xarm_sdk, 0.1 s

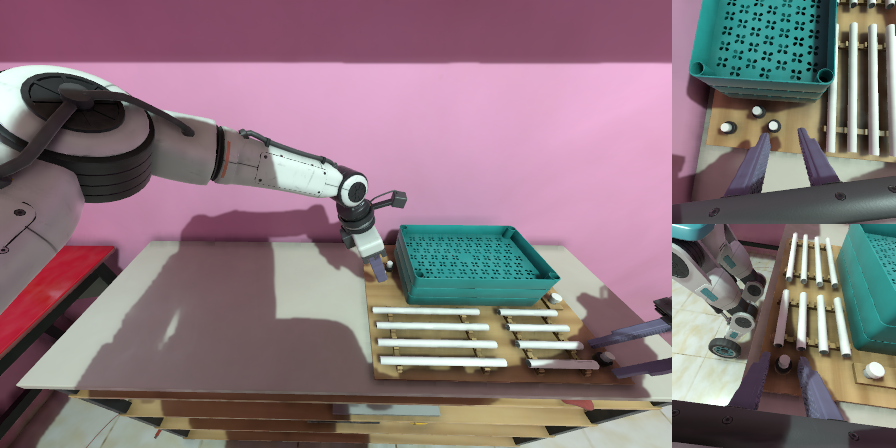R 331 -543 30, 0 71 -70, 100 -1 -1, 42. L 513 -103 80, 7 -34 -94, -98 -21 0, 42. Base. Head 0 40. Camera 155 0 519, 77 0 -64, 0 -100 0
right.set_servo_cartesian([330.7, -543.2, 30.0, -179.5, -45.2, 89.1])
right.set_gripper_position(277)
left.set_servo_cartesian([513.2, -102.9, 80.3, 180.0, -20.2, -78.1])
left.set_gripper_position(278)
base.move(0.0, 0.0, 0.0)
head.move(0.1, 39.6)

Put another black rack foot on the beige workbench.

right.set_servo_cartesian([330.4, -543.0, 28.6, -179.7, -44.7, 89.1])
right.set_gripper_position(11)
left.set_servo_cartesian([528.7, -108.5, 77.2, 180.0, -20.1, -71.6])
